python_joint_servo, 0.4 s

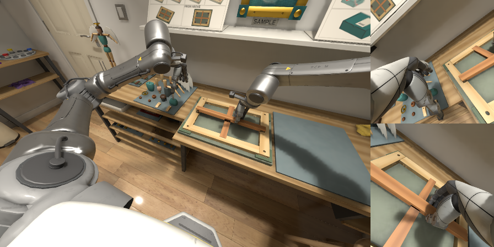R joints 103 40 -103 88 -99 53 -104, 654 -20 59, -14 5 -99, 99 2 -14, 24, tips 15 30 134, 25 70 135, 7 70 135, -11 69 132. L joints 53 65 -30 127 60 -97 61, 614 279 200, 0 0 -100, -100 0 0, 104, tips 9 10 133, 25 -112 135, 6 -113 135, -11 -113 131. Torso joints 580. Base. Head 24 46. Camera 129 34 500, 63 28 -72, 41 -91 0
right.servo_j([1.804, 0.696, -1.803, 1.529, -1.720, 0.923, -1.823])
right.gripper.move(0.024)
right.move_thumb(0.015, 0.030, 0.134)
right.move_index(0.025, 0.070, 0.135)
right.move_middle(0.007, 0.070, 0.135)
right.move_ring(-0.011, 0.069, 0.132)
left.servo_j([0.933, 1.126, -0.525, 2.219, 1.050, -1.686, 1.060])
left.gripper.move(0.104)
left.move_thumb(0.009, 0.010, 0.133)
left.move_index(0.025, -0.112, 0.135)
left.move_middle(0.006, -0.113, 0.135)
left.move_ring(-0.011, -0.113, 0.131)
torso.move(0.580)
base.move(0.000, 0.000, 0.000)
head.move(0.421, 0.800)

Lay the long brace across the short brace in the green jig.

right.servo_j([1.791, 0.694, -1.805, 1.526, -1.733, 0.908, -1.821])
right.gripper.move(0.009)
right.move_thumb(0.017, 0.072, 0.115)
right.move_index(0.022, 0.045, 0.125)
right.move_middle(0.006, 0.057, 0.130)
right.move_ring(-0.011, 0.063, 0.130)
